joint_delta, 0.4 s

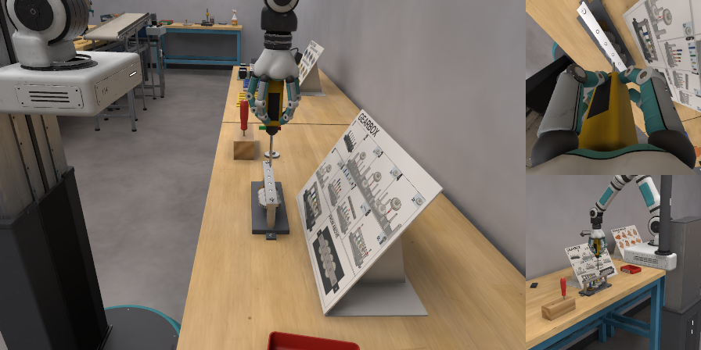R joints -2 20 117 0 43 89, 519 20 1125, -1 0 -100, 6 -100 0, 42, tips 0 -26 145, 24 -8 146, 19 24 145, -18 25 145, -27 -9 146. Torso joints 866. Base. Camera 481 -791 1372, 2 90 -44, 100 -1 3

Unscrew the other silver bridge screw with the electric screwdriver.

R380521474515511608485t500528482i461504474m484471482r515472483l541509470 B500500500
